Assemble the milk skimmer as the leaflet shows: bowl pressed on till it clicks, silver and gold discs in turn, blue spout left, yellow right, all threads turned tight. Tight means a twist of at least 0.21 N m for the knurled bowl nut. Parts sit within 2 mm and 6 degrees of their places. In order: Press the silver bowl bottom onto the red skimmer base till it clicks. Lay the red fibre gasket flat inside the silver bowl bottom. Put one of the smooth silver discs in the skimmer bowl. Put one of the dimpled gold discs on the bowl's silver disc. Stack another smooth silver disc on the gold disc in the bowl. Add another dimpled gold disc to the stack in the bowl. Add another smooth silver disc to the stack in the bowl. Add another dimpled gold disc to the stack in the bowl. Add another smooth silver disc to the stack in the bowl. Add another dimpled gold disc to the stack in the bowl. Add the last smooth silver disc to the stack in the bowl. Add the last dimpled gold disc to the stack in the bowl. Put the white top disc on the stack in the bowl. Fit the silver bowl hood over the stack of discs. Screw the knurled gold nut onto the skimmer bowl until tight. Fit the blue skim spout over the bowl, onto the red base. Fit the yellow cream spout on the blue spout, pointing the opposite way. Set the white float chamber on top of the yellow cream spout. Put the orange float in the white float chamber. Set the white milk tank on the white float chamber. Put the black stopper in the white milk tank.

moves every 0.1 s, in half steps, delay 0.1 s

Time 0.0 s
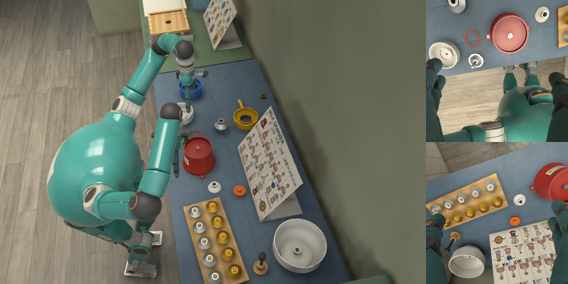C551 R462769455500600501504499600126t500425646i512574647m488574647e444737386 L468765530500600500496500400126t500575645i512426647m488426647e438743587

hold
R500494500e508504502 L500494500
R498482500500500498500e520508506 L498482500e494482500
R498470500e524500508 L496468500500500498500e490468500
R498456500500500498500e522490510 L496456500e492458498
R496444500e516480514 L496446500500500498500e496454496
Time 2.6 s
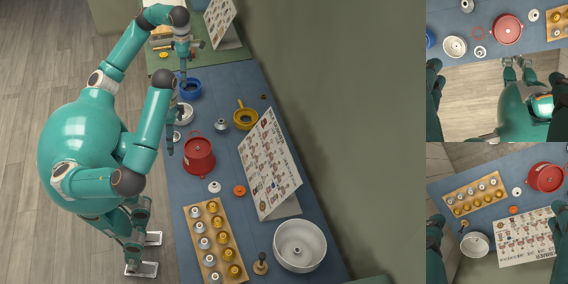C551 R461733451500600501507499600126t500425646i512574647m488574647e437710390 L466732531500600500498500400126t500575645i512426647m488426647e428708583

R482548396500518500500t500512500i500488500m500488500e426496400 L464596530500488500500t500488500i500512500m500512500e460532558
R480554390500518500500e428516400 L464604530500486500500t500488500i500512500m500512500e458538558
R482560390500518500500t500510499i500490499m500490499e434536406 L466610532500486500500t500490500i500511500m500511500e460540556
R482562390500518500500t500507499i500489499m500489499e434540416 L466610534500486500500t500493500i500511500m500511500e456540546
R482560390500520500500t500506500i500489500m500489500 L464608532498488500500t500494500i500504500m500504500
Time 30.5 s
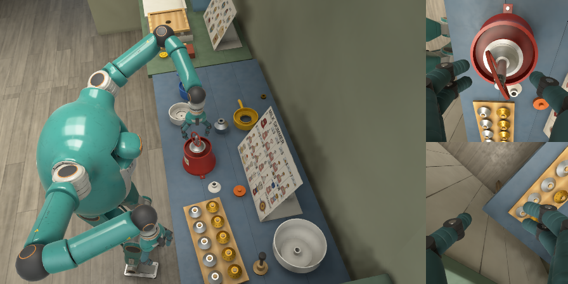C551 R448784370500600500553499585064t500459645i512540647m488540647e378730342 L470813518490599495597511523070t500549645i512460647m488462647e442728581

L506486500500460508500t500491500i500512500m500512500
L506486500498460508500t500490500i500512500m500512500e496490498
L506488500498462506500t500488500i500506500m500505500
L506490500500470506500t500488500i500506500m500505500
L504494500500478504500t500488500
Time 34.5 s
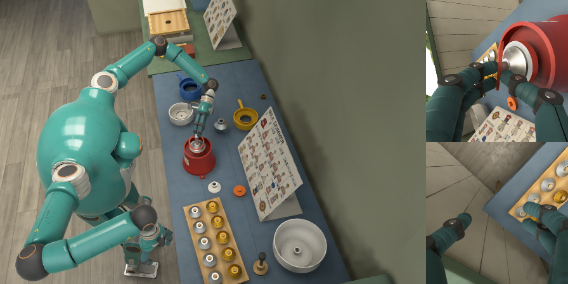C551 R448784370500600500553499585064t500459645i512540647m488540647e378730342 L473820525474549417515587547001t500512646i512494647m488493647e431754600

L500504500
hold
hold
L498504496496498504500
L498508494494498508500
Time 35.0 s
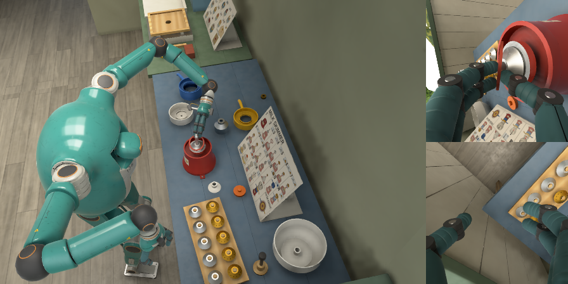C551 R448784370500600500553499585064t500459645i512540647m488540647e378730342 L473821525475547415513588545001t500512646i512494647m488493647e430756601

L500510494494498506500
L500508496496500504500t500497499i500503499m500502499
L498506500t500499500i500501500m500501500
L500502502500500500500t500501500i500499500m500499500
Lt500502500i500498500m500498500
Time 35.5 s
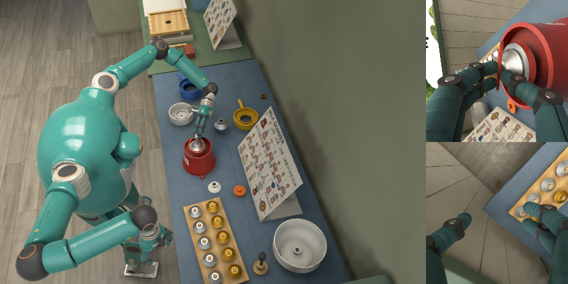C551 R448784370500600500553499585064t500459645i512540647m488540647e378730342 L473823524474542413509591541002t500512646i512494648m488493647e431759600

L500500502t500504500i500496500m500496500
L502500508t500505500i500495500m500495500
L504500514t500503500i500493500m500494500
L506500516t500500499
L504498516t500500499i500495499m500496499
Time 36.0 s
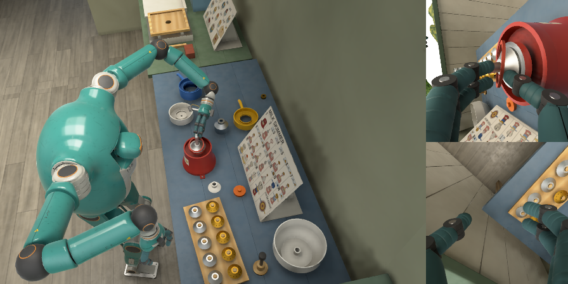C551 R448784370500600500553499585064t500459645i512540647m488540647e378730342 L474823526474542413509590542012t500517646i512488647m488487647e431759600

L504496516502500500500t500503500i500495500m500495500
L506492514506502498500i500496500m500496500
L510478512514510492500e508468494
L512464508524516488500t500503500i500496500m500496500
L510456498532524482500t500507500i500493500m500493500
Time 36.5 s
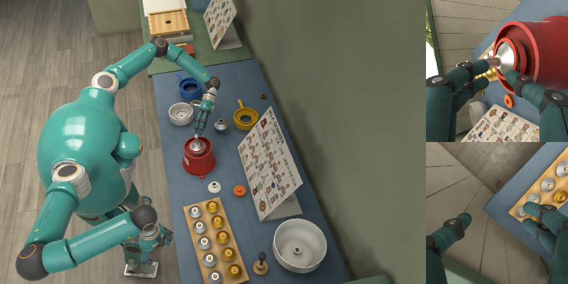C551 R448784370500600500553500585064t500459645i512540647m488540647e378730342 L475820530472550418515587547020t500519646i512482647m488482647e431755600

L506454486538530476500t500506500
L504454478542534474500
L502454472542536472500
L502456470542536472500
L500460472540532474500
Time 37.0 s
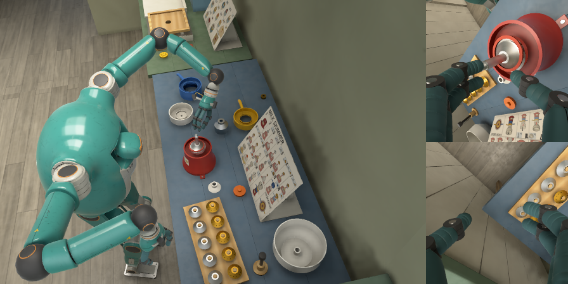C551 R448784370500600500553500585064t500459645i512540647m488540647e378730342 L476810527468579447545562564033t500525646i512476647m488476647e435739594

L500466478532526478500
L500476484524520484500
L500488492514512492500
L500496496
hold
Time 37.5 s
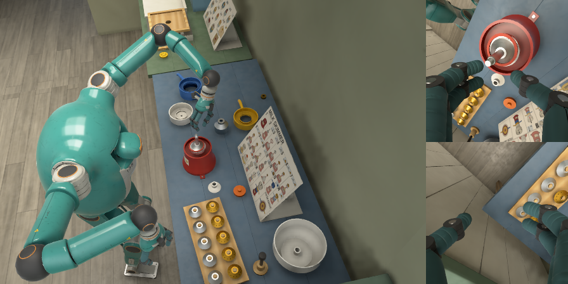C551 R448784370500600500553499585064t500459645i512540647m488540647e378730342 L477802522475594477569534565033t500526646i512475647m488475647e439729586

hold
L494502496502510496500t500508500i500492500m500492500
L488504490504524490500t500516500i500484500m500484500
L482508482506536482500t500520500i500480500m500480500
L478510480510546478500e504482484
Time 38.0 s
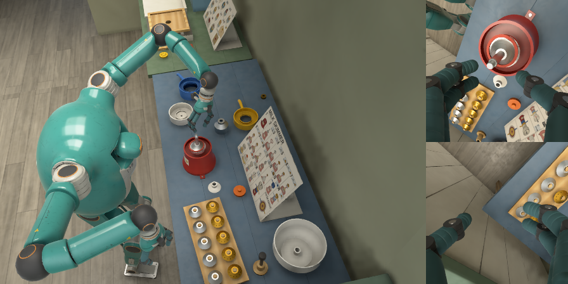C551 R448784370500600500553499585064t500459645i512540647m488540647e378730342 L475803521478596482577529556053t500536646i512466647m488466647e440728585

L476514480510552476500e504480482
L476522482510552476500i500497499
L474550488510546478500
L476572492508538482500
L482568496506528488500
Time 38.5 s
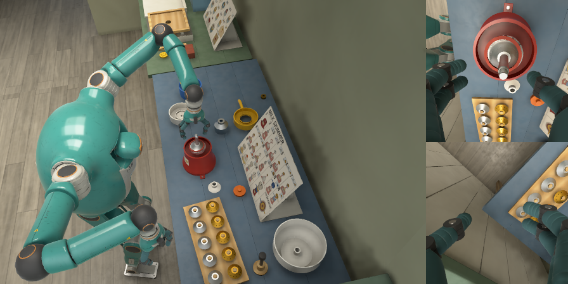C551 R448784370500600500553499585064t500459645i512540647m488540647e378730342 L469812517494600497598506518075t500547646i512455647m488455647e441726581

L488550498504520492500
L492526498500510494500
hold
L500500502500500500500
hold
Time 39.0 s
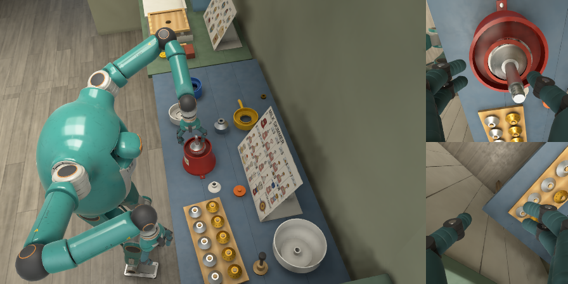C551 R448784370500600500553499585064t500459645i512540647m488540647e378730342 L467821516500600500600500506075t500547646i512455646m488455647e444730579

hold
L502516502500506500500
L502532504500512500500
L502530504500510500500
L502518502
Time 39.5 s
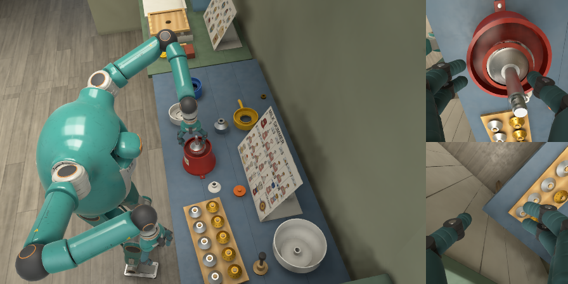C551 R448784370500600500553499585064t500459645i512540647m488540647e378730342 L467825517500600500600500500075t500547646i512454646m488455647e445732579

L502510502
L502508500
L504506500
L504506500
L504506500
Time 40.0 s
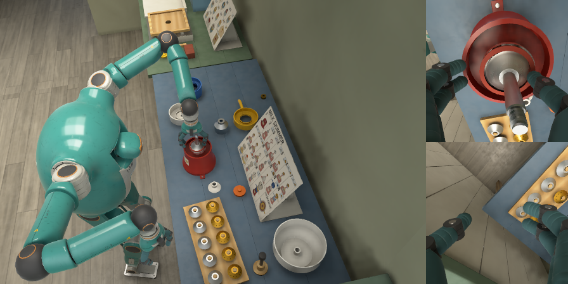C551 R448784370500600500553499585064t500459645i512540647m488540647e378730342 L468828517500600500600500499075t500547646i512454646m488455647e446734579

L504504500
hold
L502498500
L500486500
L500472500
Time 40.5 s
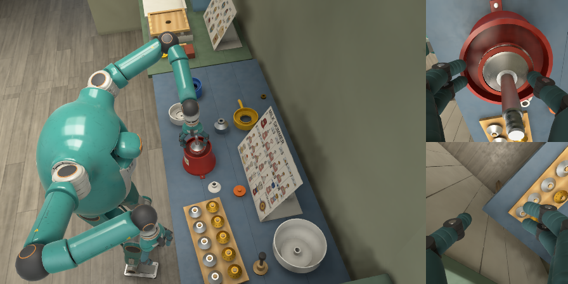C551 R448784370500600500553499585064t500459645i512540647m488540647e378730342 L468828517500600500600500499075t500547646i512454646m488455647e446734579

L500464500
L500466500e492476500
L500480500
L500494500
hold
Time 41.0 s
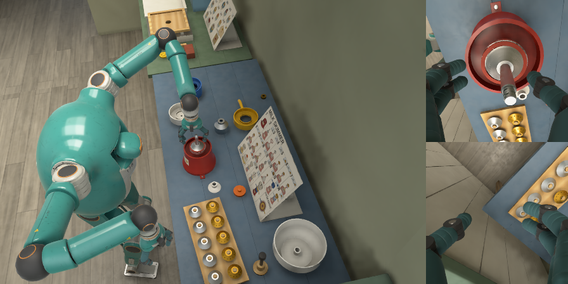C551 R448784370500600500553499585064t500459645i512540647m488540647e378730342 L468821517500600500600500499075t500547646i512454646m488455647e444730579

hold
R506490500500508500500 L504484504500502500500
R514484502498518500500 L510464510500504500500
R532510504498536500500 L518448532500508500500
R550548506500552500500 L524444556500514500500t500496500i500504500m500504500
R562576508500566500500 L522440578500518500500t500488500i500512500m500511500
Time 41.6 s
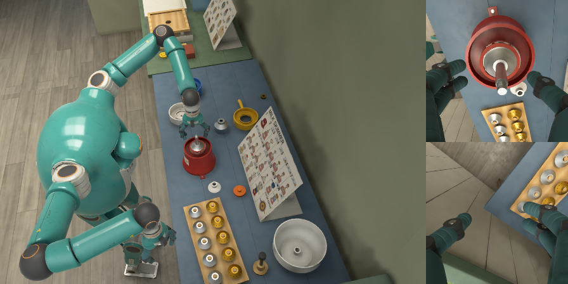C551 R452783370501600500565500576064t500459645i512540647m488540647e382730342 L470814521500600500600500496075t500547646i512454646m488455647e441727582

R566590510500572498500 L514440594502520500500i500512500m500512500
R568598510500574498500 L504440602502520500500t500489500i500512500m500512500
R568600508500576498500 L494440604500520500500t500488500i500512500m500512500
R566600508500576498500e574528518 L486442602500520502500t500497500i500502500m500502500e422496548
R566600508500574498500 L482444602502520502500t500494499i500505500m500505499e422498544
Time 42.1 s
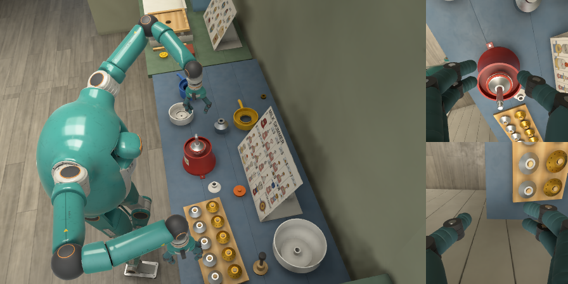C551 R469807372500600499598500520064t500459645i512540647m488540647e401736344 L473798545500600500598500478046t500532646i512469647m488469647e423725598

R566600508500574498500 L474446600502520500500t500499500i500501500m500501500e420502540
R562600508500574498500 L468448598502520500500t500495499i500504499m500505499
R556594506498570498500 L458456590502518500500t500497500i500503500m500503500
R548586506498562498500 L454468576500516502500
R532570504500548498500 L458490550500514502500t500495499i500504499m500504499
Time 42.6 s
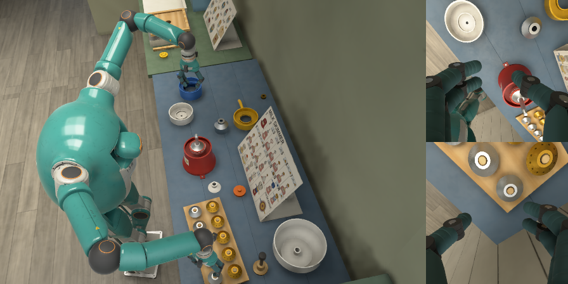C551 R486834374500600499589499453064t500459645i512540647m488540647e420747352 L465784572501600500592500461035t500526645i512474646m488474646e401726609

R516550502500534498500 L468510528502510500500t500499500i500501500m500501500
R506526500500518498500 L482512512t500501500
R502508498500506498500
R502500498
R500500500
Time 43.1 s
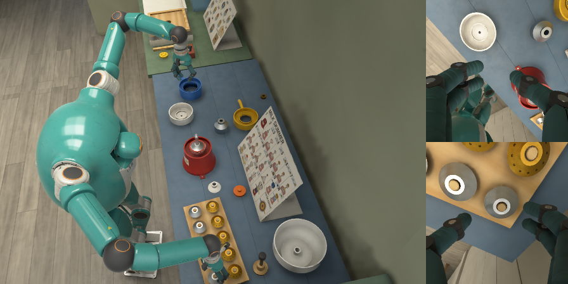C551 R491846375501600499573499431064t500459645i512540647m488540647e425754355 L458784579500600500589500454032t500525645i512476646m488476646e392729612

R500502500
R502516498
R504532496
R506540496
R504538496 L500500500
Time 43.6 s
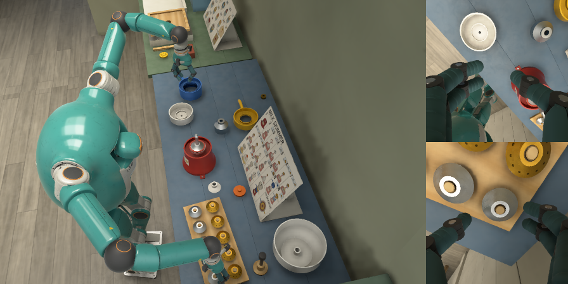C551 R491849374501600499573498431064t500459645i512540647m488540647e426756356 L458784579500600501589500454033t500525645i512475646m488476646e392729612

R502534498
R500532500t500504500i500496500m500496500e508512508 L498500500
R502520500t500505500i500495500m500495500
Rt500505500i500495500m500495500
Rt500504500i500495500m500495500
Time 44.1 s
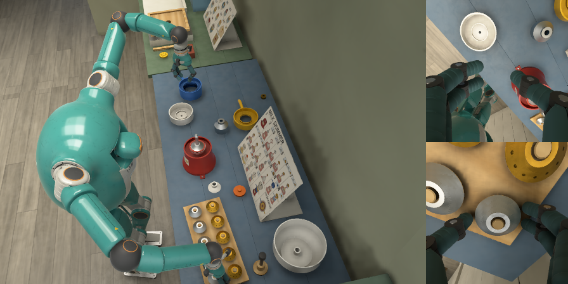C551 R492858374501600499573498431059t500462646i512537647m488537647e428761358 L458784579500600501589500454033t500525645i512475646m488476646e392729612

Rt500502500i500499500m500499500
Ri500499500m500499500
Rt500502500m500499500
R500494500
R500486500
R500488500i500499500
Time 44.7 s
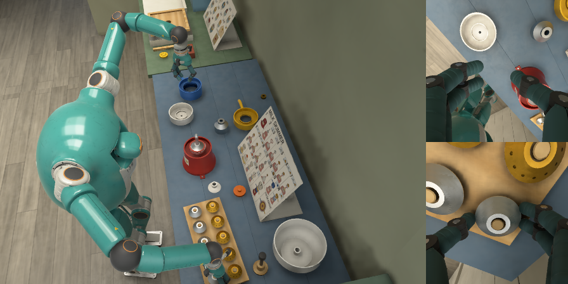C551 R492857374501600499573498431053t500465646i512535647m488535647e428761358 L458784579500600501589500454033t500525645i512475646m488476646e392729612

hold
hold
R498482500
R498462504
R496450526
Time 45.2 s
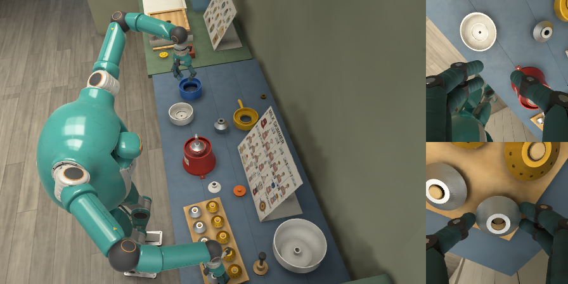C551 R492853374501600499573498431053t500465646i512535647m488535647e428759357 L458784579500600501589500454033t500525645i512475646m488476646e392729612

R492448552
R488448582
R484450604e518468518
R482452616e528470528
R482454620e532476534
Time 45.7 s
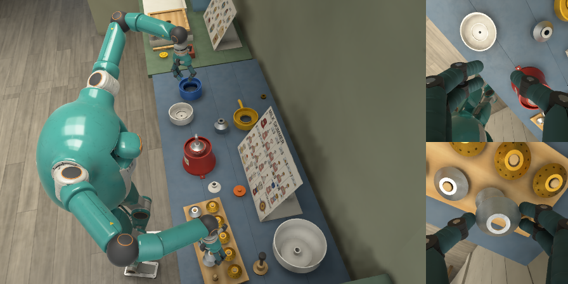C551 R489839394502600499573498431053t500465646i512535647m488535647e428751358 L458784579500600501589500454033t500525645i512475646m488476646e392729612

R482456620e536480540
R482456618500498502500e540482546
R480456620e542482554
R482458620e542484560
R482456620e542482568
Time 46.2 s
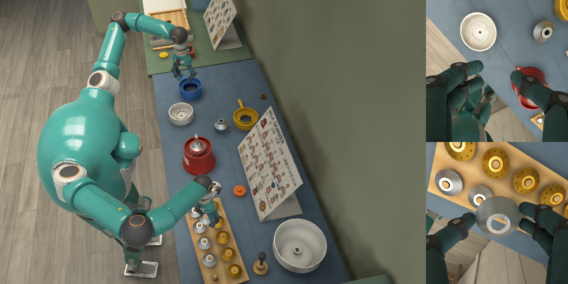C551 R484827427501600499573498432053t500465646i512535647m488535647e438745369 L458784579500600501589500454033t500525645i512475646m488476646e392729612

R480460620e542484574
R482460620e540482582
R484460620e536482588
R484458622e530484594
R482460622e524484598 L500500500
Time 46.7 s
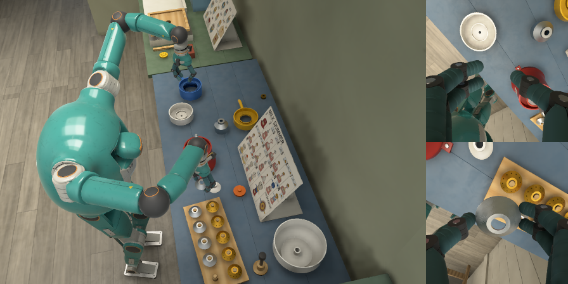C551 R480817457501600499573499432053t500465646i512535647m488535647e449740390 L458784579500600501589500454033t500525645i512475646m488476646e392730612

R482462622e518484602
R482466622502498502500e512488606
R482464622
R482466624
R482474624
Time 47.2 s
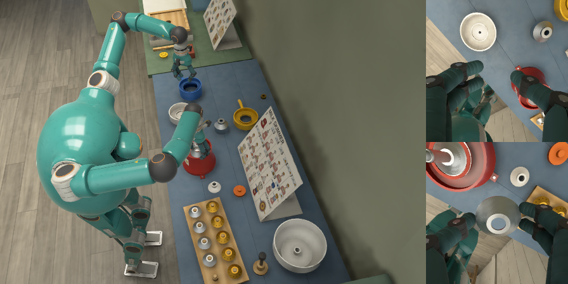C551 R474806493500600500574500432053t500465646i512535647m488535647e454736419 L458784579500600501589500454033t500525645i512475646m488476646e392729612

R484484618
R486510590
R492538558
R498546526
R500540508e500514510
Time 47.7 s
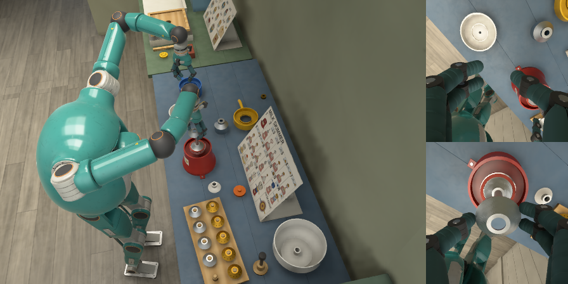C551 R471808518500600500574500432053t500465646i512535647m488535647e450740445 L458784580500600501589500454033t500525645i512475646m488476646e392729612

R500524500e500504502
hold
hold
hold
R506506500
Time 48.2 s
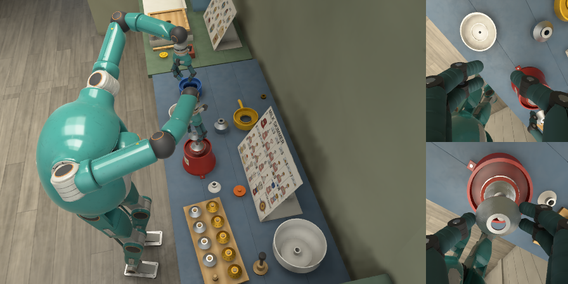C551 R471812518500600500574500432053t500465646i512535647m488535647e450742446 L458784579500600501589500454033t500525645i512475646m488476646e392729612

R510512500
R508510500
hold
R500500500
hold
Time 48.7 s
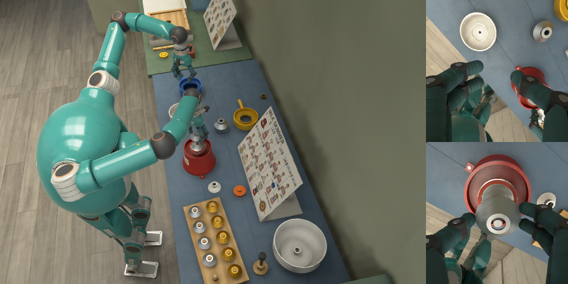C551 R472814518500600500574500432053t500465646i512535647m488535647e450744447 L458784579500600501589500454033t500525645i512475646m488476646e392729612

R500502500
R500510500
R498518500
R498522500
R500526500
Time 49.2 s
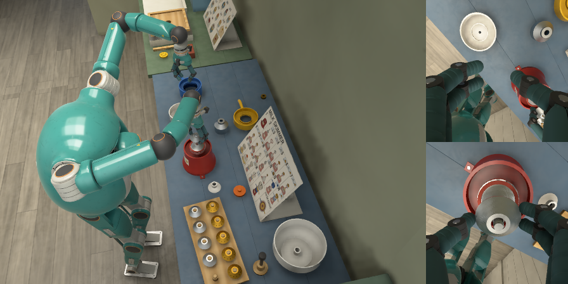C551 R472817518500600500574500432053t500465646i512535647m488535647e450745447 L458784579500600501589500454033t500525645i512475646m488476646e392729612

R500534500
R500540500m500498500
R500540500t500501500i500498500m500498500
R500538500t500495500i500504500m500503500
R500524500t500493500i500506500m500506500
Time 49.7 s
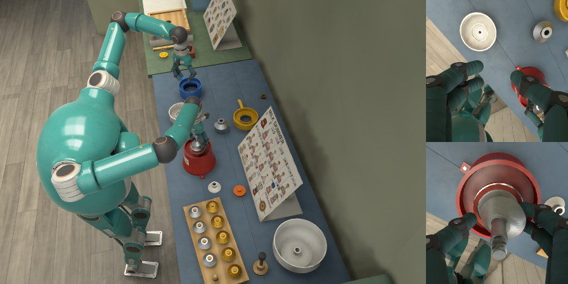C551 R472826518500600500574500432051t500466646i512534647m488534647e450750447 L458784579500600501589500454033t500525645i512475646m488476646e392729612

R500510500t500494500
hold
hold
hold
R498478498t500499500
